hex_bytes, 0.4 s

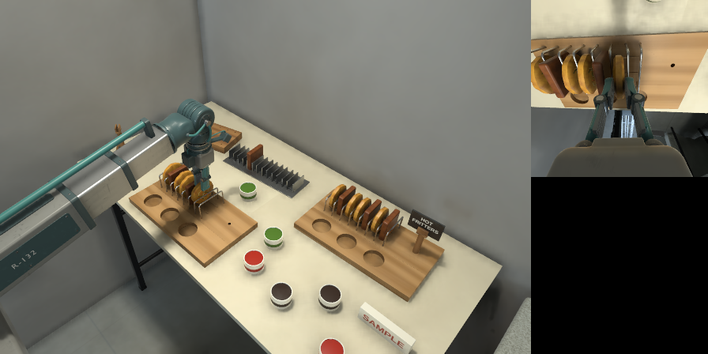R -182 748 850, -4 100 4, 72 6 -69, 17. Base. Camera 1636, 0 65 76, 100 0 0

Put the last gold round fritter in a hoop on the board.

802803849800800800D49800800800
